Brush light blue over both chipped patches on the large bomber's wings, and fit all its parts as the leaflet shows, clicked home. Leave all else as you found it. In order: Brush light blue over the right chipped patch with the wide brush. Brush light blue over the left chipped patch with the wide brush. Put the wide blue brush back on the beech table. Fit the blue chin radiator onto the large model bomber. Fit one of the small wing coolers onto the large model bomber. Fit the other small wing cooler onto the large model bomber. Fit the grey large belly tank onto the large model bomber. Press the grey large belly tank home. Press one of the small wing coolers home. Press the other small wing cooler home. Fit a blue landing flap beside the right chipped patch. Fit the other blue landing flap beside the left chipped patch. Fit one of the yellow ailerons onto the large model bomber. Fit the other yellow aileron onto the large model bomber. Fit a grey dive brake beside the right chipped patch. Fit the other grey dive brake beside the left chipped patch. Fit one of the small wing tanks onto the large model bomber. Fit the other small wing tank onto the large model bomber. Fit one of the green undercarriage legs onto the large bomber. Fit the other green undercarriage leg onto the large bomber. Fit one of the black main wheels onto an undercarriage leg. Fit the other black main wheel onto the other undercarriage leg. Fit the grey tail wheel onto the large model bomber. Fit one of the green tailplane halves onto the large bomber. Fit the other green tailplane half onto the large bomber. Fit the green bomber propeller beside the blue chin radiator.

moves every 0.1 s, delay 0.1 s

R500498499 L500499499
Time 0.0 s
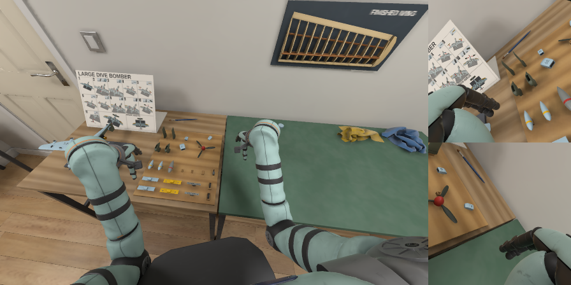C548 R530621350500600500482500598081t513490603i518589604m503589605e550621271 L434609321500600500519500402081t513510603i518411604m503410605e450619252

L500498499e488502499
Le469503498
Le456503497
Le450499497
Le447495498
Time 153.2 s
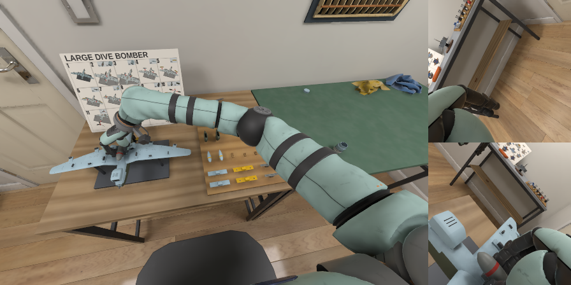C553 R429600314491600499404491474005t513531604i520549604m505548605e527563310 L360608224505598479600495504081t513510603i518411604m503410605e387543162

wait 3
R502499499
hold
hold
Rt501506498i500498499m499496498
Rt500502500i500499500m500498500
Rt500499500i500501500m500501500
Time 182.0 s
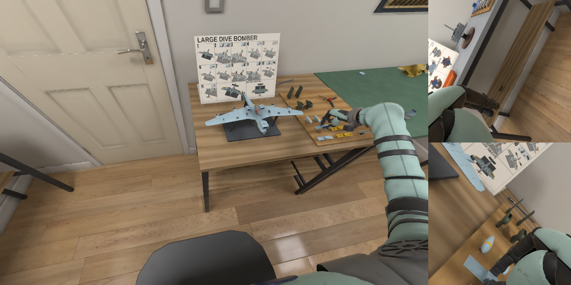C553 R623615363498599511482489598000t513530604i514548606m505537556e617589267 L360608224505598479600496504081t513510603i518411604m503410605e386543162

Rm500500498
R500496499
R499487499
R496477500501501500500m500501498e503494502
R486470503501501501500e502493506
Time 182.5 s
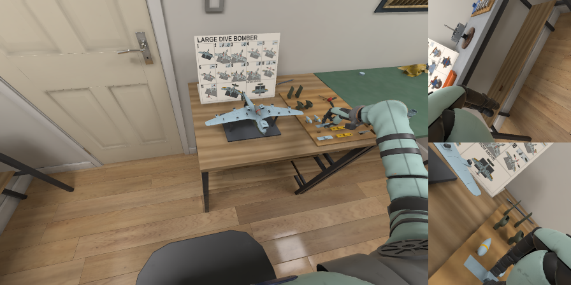C553 R623612363499599511482489598000t513530604i514548606m505537554e618588267 L360608224505598479600496504081t513510603i518411604m503410605e386543162

R474467507500502502500
R463471511499504503500
R455478513499505504500
R452482514500506504500
R451484514500506504500e486501522
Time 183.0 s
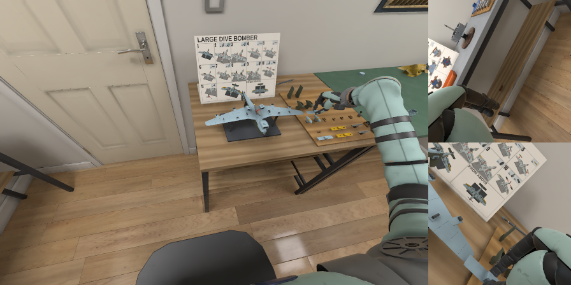C553 R604598369495599511489489599000t513530604i514548606m505538553e617584273 L360608224505598479600496504081t513510603i518411604m503410605e386543162

R451485514500505504500e482502525
R451486514501505504500
R452487514501505504500
R455489513500505504500
R462497511500504503500
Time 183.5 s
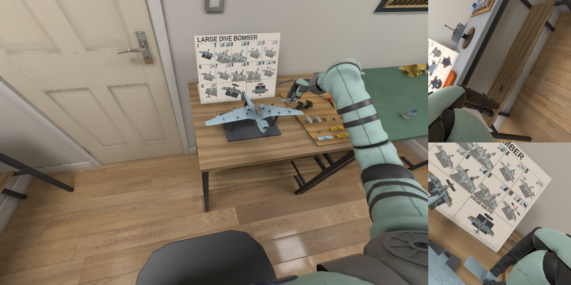C553 R577591377489599512501488599000t513530604i514548606m505538553e608583286 L360607224505598479600496504081t513510603i518411604m503410605e387543162

R471506507501502503500
R483513503501501502500
R493515500
R498510499
Rt502509497
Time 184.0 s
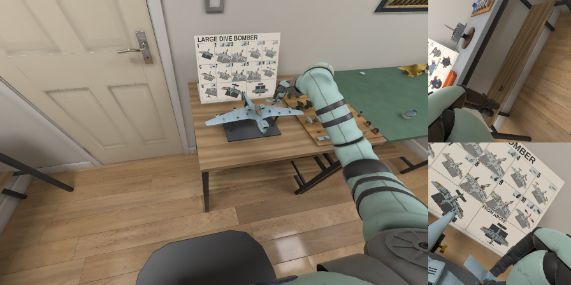C553 R566596380487598513504488599000t513530604i514548606m505538553e601586291 L360607224505598479600495504081t513510603i518411604m503410605e387543161

hold
hold
R501500499499500499500
R501502499497501498500
R500503499
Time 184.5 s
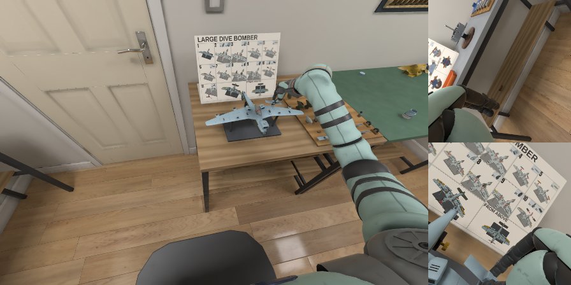C553 R566597380488599511504489599000t513530604i514548606m505538553e601587291 L360607224505598479600495504081t513510603i518411604m503410605e387543161

R500502499
R500502499
R500502499
R500502499
R500503499
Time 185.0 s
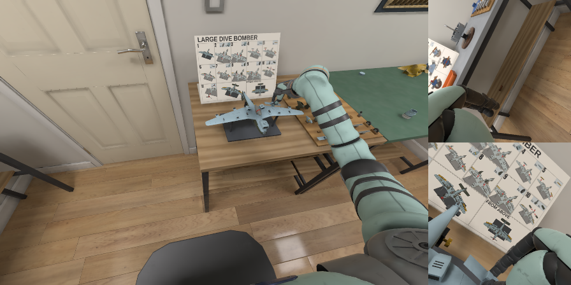C553 R566599380489599510505490599000t513530604i514548606m505538553e600587292 L360607224505598479600495504081t513510603i518411604m503410605e387543162

hold
hold
R501501500
R501499500t501506499i501492497
Rt500502499i500497499
R501499499t499500500i500501500
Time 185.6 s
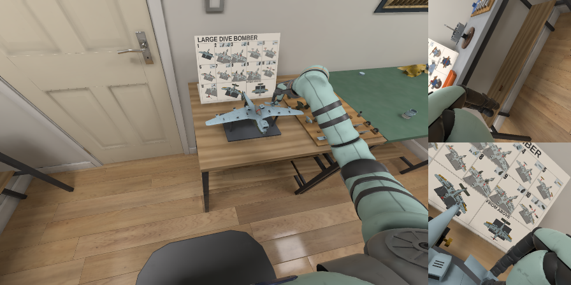C553 R566599381489599510505490599000t513530604i514548606m505538553e600587292 L360608224505598479600495504081t513510603i518411604m503410605e387543162

Rt500499499i500502500
Rt500498500i500502500
Rt500497500i500503500
Rt500494501i499507500m500500501
Rt500491501m500500502
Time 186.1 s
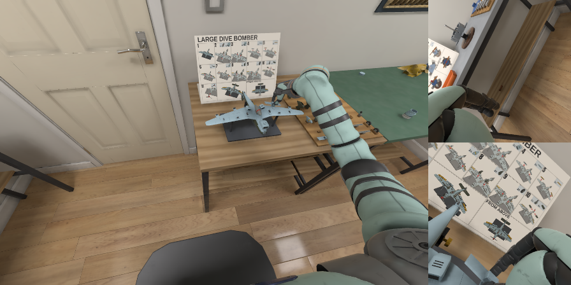C553 R566599380489599510505490599003t513529604i513551606m505538553e600587291 L360607224505598479600495504081t513510603i518411604m503410605e387543161

Rt500490501m500499506
Rt499490501m500499504
Rt499491500m500499506
Rt499492500m500500504
Rm500500504
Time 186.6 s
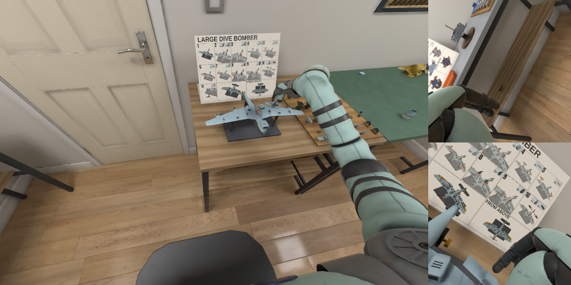C553 R566599380489599510505490599013t513521604i512557606m505536558e600587292 L360608224505598479600495504081t513510603i518411604m503410605e387543162

R501496499497498500500
R501493500494496501500m500500502
R501490500493496501500t500501501
R502490500493496500500t500506501
R501493500495497500500
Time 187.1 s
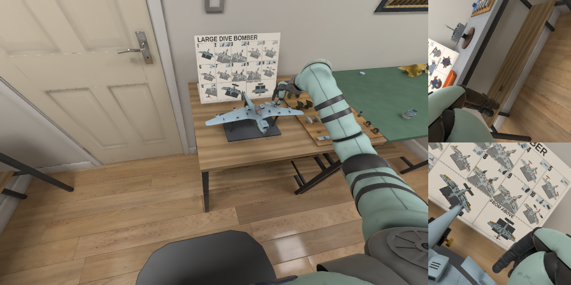C553 R566597380487599502501498600019t512515604i512557606m505536562e600583294 L360607224505598479600496504081t513510603i518411604m503410605e387543161

Rt500505500
hold
Rt500504500i500495500
Rt500506500i500493500
Ri501493500
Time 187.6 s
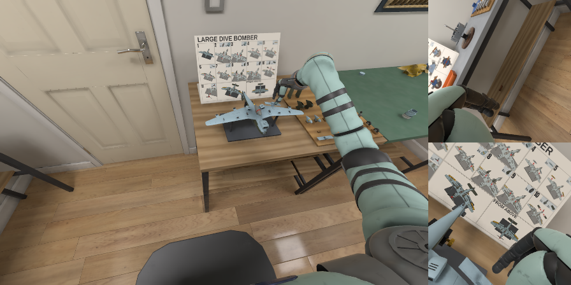C553 R566595380487599497498502600010t512523605i512555606m505536562e599581296 L360607224505598479600495504081t513510603i518411604m503410605e387543161

Rt500506500i501492500
Rt500506500i501493500
Rt500506499i501493499
Rt500506500i501494499
R501500499t500506500
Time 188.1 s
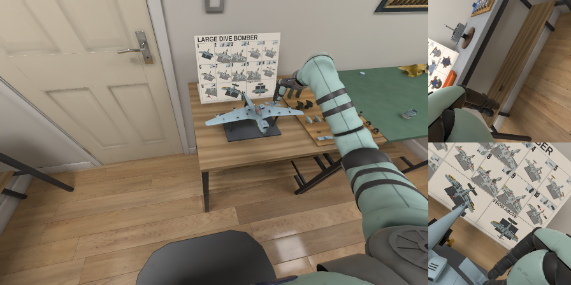C553 R566595380487599497498502600000t513532605i514545606m505536562e599581296 L360607224505598479600495504081t513510603i518411604m503410605e387543161

R500501499
R500502499t501505498i501494498
R500503499t501506498i501493498m500500498
R500503499t501507497i501492497
R500502498t501511496i502489496m500500497
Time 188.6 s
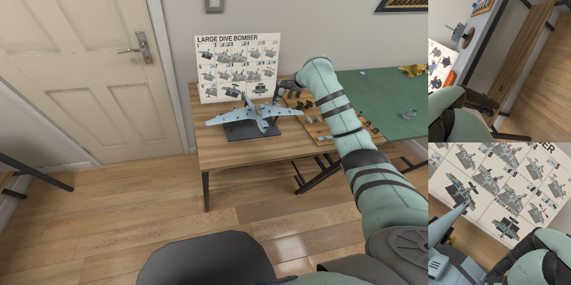C553 R566597380487599497498502600000t513534605i514543605m505536562e599582296 L360607224505598479600495504081t513510603i518411604m503410605e387543161

R500503498m500500497
R500504499t501508497i502491496
Rt501508497i501490496m500500497
Rt501510497i500489496
Rt501511496i500489495m500500497
hold
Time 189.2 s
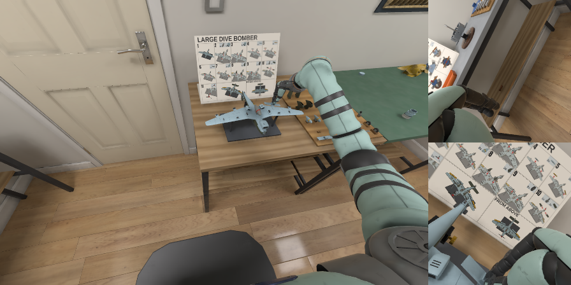C553 R566597381487599498498502600000t512534605i515542605m505536557e599583296 L360608224505598479600495504081t513510603i518411604m503410605e387543162

Rt502508497i502491497m500500498
R501501499m500501499
R501498499m500501500
R501494499
R503491498
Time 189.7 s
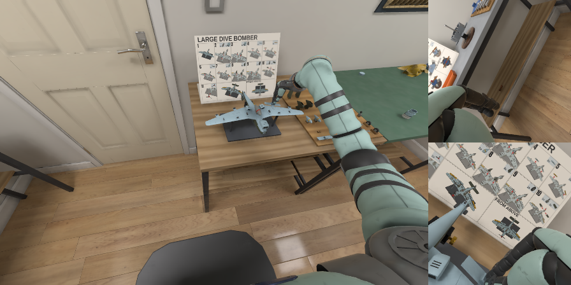C553 R566597380487599498498502600000t512535604i515542605m505537555e599582296 L360607224505598479600496504081t513510603i518411604m503410605e387543162

R508489496t501504498i500497498m500500502
R514489493501499499500t501495500i498507501m500500505
R525494488502498498500t501489500i498514500m500500505e514501487
R535499483502497498500t500489500i498514500m500500505e519505479
R541502479502497498500
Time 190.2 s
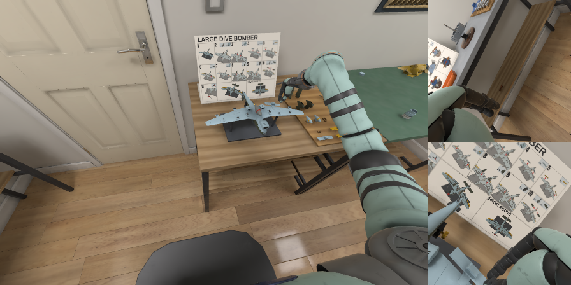C553 R573593378489599499497501600000t513531604i514547606m505537559e604581293 L360608224505598479600495504081t513510603i518411604m503410605e387543161

R544503478503497498500m500499502
R545503478503496497500t500498500
R544503478502496497500
R544503478502497497500
R544503478503497497500e512505473
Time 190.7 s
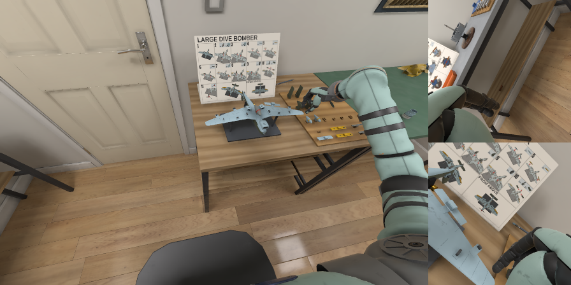C553 R596595366493600504490496599012t512522604i513557605m506536562e616583277 L360607224505598479600495504081t513510603i518411604m503410605e387543162

R544504478503496497500e509507474
R543506479503496498500e508505476
R540511480502497498500e505507478
R534518483502498498500
R520526490
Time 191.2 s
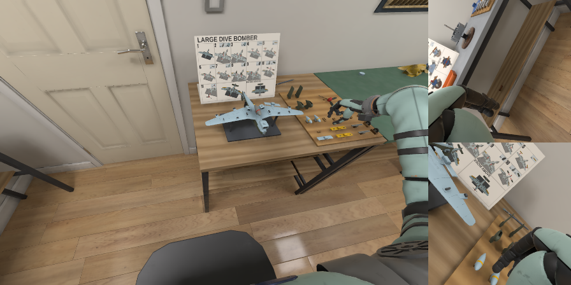C553 R620599355497600509483491598012t513522604i513557605m506536562e621586262 L360608224505598479600496504081t513510603i518411604m503410605e386543162

R506530496
R500527499
R499519500
R500509499
R500501499
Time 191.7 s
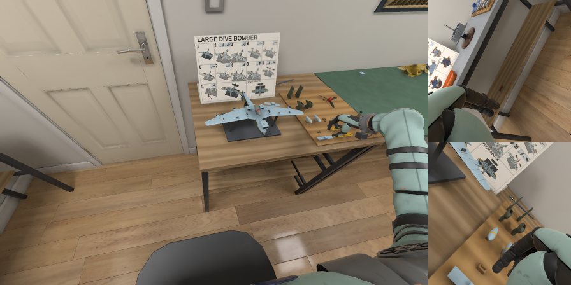C553 R625614353498599510482490598012t513522604i513557605m506536562e618593258 L360607224505598479600496504081t513510603i518411604m503410605e386543162

hold
hold
hold
R500504500
R499510500501499499500
R499511500
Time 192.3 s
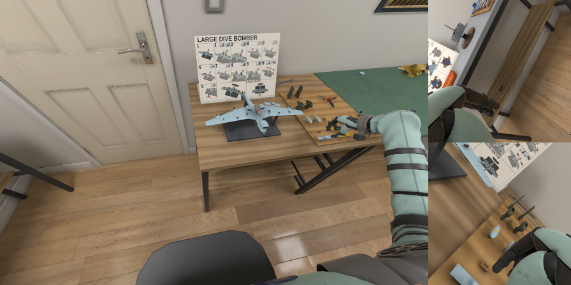C553 R625615353498599510482490598012t513522604i513557605m506536562e618593258 L360608224505598479600496504081t513510603i518411604m503410605e386543162

R500509500
R500508499
R500506499
R500503499
hold
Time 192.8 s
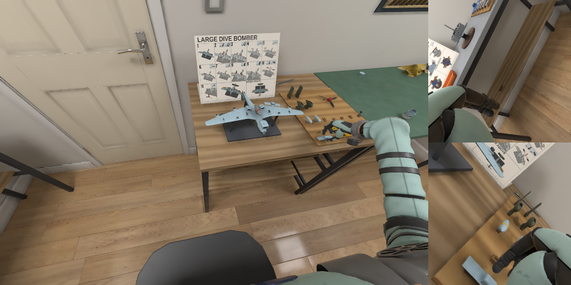C553 R625621353499599511481489598012t513522604i513557605m506536562e616596258 L360607224505598479600496504081t513510603i518411604m503410605e386543162

hold
Rt500503500i500498500
Rt500505500i500496500
Ri500496500
Rt500504500i500496500
Rt500504500i500495500
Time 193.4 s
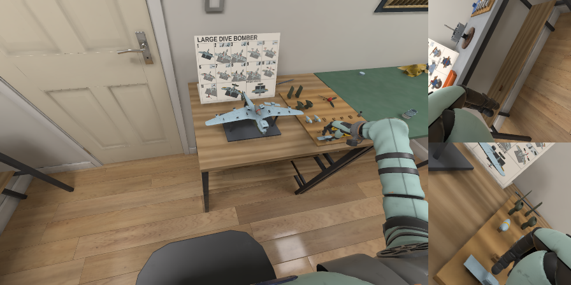C553 R625622353499599511481489598007t513526604i513554605m506536562e616596258 L360607224505598479600496504081t513510603i518411604m503410605e386543162

Rt500504500
Rt500499500i500495500
Ri501495500
R500498500i501495500e497502502
R500497500i501494500
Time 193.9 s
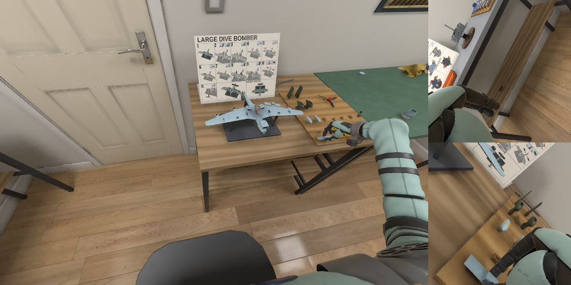C553 R625622353499599511481489598003t513527605i513548606m506536562e616596258 L360608224505598479600496504081t513510603i518411604m503410605e386543162

R500495499t500504499i500497499
R500491499t501509498i501494498m500500499
R500488499t501513496i501492496m500500497
R500486499t501511497
R500486499t501511497i502490496m500500497
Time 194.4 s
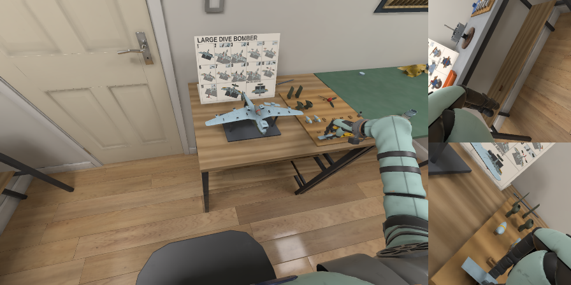C553 R625619353499599511481489598001t513527604i514546606m506536561e616596258 L360608224505598479600496504081t513510603i518411604m503410605e386543162

R500490499m500500497
hold
Rt501509497m500500497
hold
R499497499
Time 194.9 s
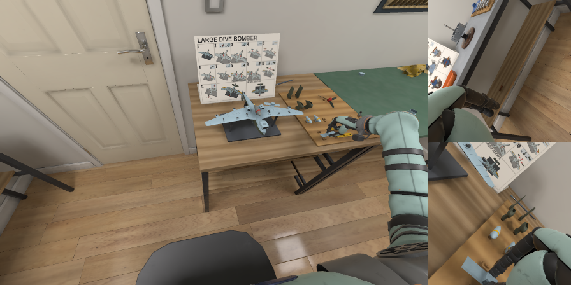C553 R625615353499599511481489598000t512528604i514546606m506536557e617594258 L360608224505598479600496504081t513510603i518411604m503410605e386543162

R496489500m500500498
R491481501
R477477503
R464476506500499499500t502510497m500501498
R456478508501499499500e497498513
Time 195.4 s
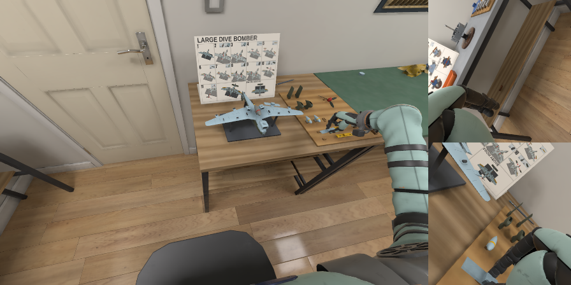C553 R620609354499599511481489598000t512528604i515546605m506536554e618592259 L360608224505598479600496504081t513510603i518411604m503410605e386543162

R452481508501499499500e494500516
R450482508e494497519
R450482509500499499500e493495522
R451482509501499499500e491495524
R451482508501498499500e489495526
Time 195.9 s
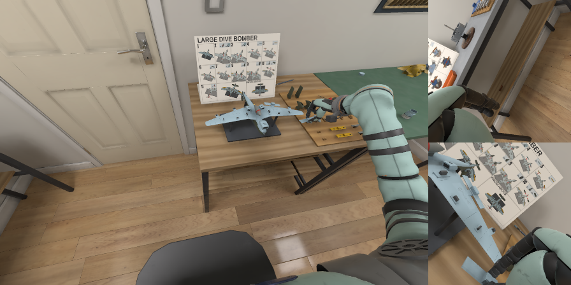C553 R594599359502599511479489597001t513528604i515546605m506537553e616590269 L360608224505598479600496504081t513510603i518411604m503410605e386543162

R451482508
R451482508501499499500
R451482508501499499500
R451482508e476494532
R451482508501499500500e471495533
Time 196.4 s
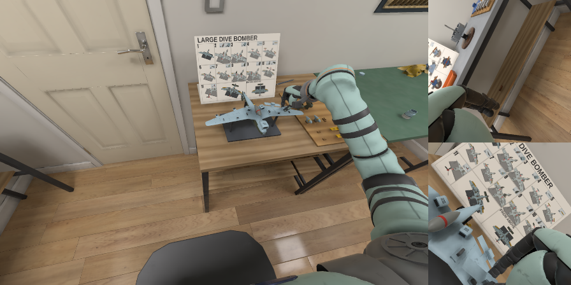C553 R567590364505599513477489597001t513528604i515546605m506537553e608585285 L360608224505598479600496504081t513510603i518411604m503410605e386543162

R451483508501498499500e469492532
R451483508501498499500e467490530
R451482508501499499500e465489528
R451485508501499499500e462490526
R452490508501499499500
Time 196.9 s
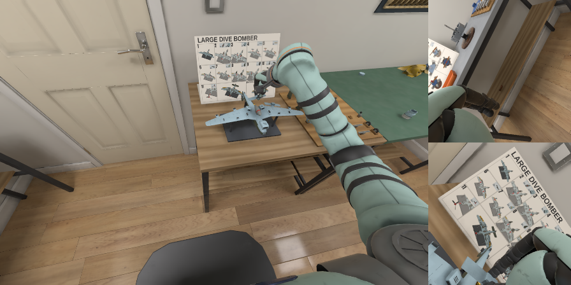C553 R539581369507599514475488596001t513528604i515546605m506537553e591581302 L360608224505598479600496504081t513510603i518411604m503410605e387543162

R463506506
R476523504501499500500
R491530501t503510497
R500529500
R504525499
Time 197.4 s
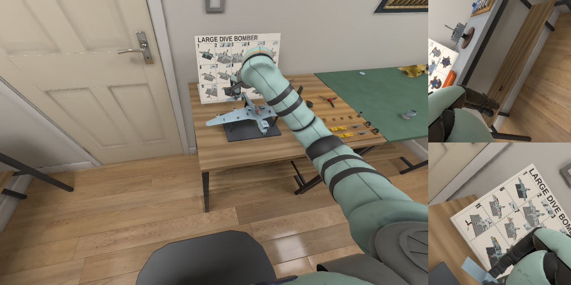C553 R522588372508599514474488596001t513528604i515546605m506537553e579582306 L360608224505598479600495504081t513510603i518411604m503410605e387543161

R504519499
R503510500
hold
R501499499
hold
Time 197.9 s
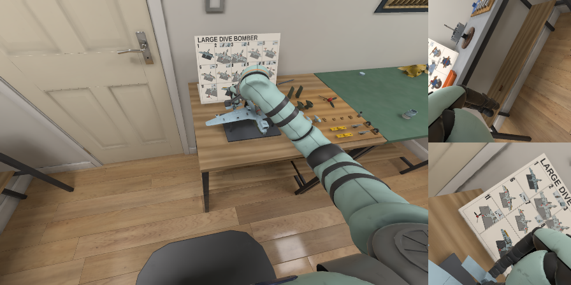C553 R523597373508599515474488596001t514528604i515546605m506537553e580586303 L360608224505598479600495504081t513510603i518411604m503410605e387543161

hold
R501498499
hold
R502498499
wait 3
R501500499500497500500
R502502499499494500500
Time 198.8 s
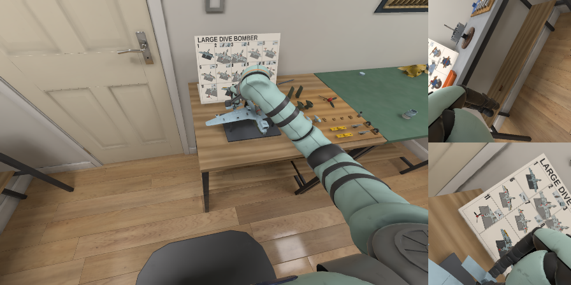C553 R523597373508599515473488595001t514528604i515546605m506537553e580586303 L360608224505598479600495504081t513510603i518411604m503410605e387543161

R502503499499495500500
R501503499
R501503499500500500500
R501502499
R502502499
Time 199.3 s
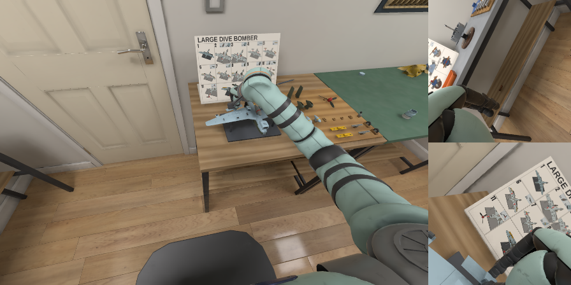C553 R523599373507599514468489594001t514528604i515546605m506537553e582587302 L360608224505598479600495504081t513510603i518411604m503410605e387543161

R502502499
hold
hold
Rt501508498
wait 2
R501500500
R501499500t501506498i501492497
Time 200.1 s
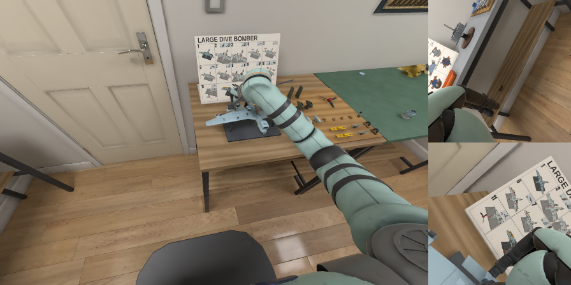C553 R524599373507599514468489594001t514529604i514546606m506537553e582587303 L360608224505598479600495504081t513510603i518411604m503410605e387543162

Rt500502499i500497499
Rt500500499i500501500
Rt500499500i500502500
Rt500498500i500502500
Rt500497500i500503500
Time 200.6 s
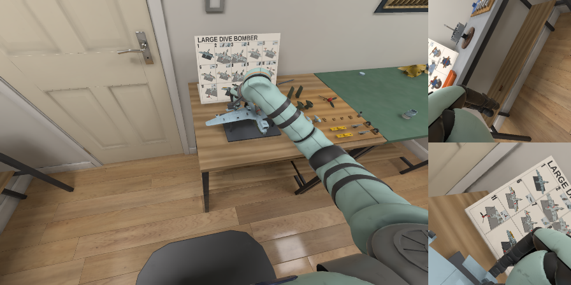C553 R523599373507599514468489594003t514528604i514548606m506537553e582587302 L360608224505598479600495504081t513510603i518411604m503410605e387543162

Rt500493501i499507500m500500501
Rt499491501i499508500m500499505
Rt499490501m500500506
Rt498491501i499503500m500500506
R501499499t498492501m500500505
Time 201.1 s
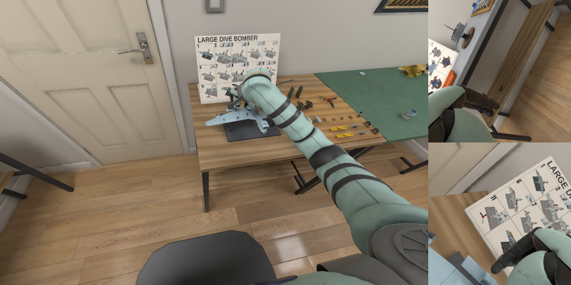C553 R523599373507599514468489594011t514523604i514556606m506537556e582587302 L360608224505598479600495504081t513510603i518411604m503410605e387543162

R501496499497499498500t498493500m500500502
R500493499493499497500t499495500m500500502
R499491499492499497500t500501500m500500502
R499490498493498497500t501506500
R500492498496499498500
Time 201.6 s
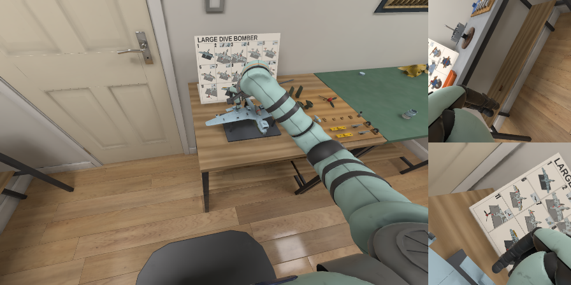C553 R523597372511599506466498594019t512515604i513557606m506537561e579584305 L360608224505598479600495504081t513510603i518411604m503410605e387543161

R501496499
Rt500503500
Ri500496500
Rt500505500i500494500
Rt500505500i500493500
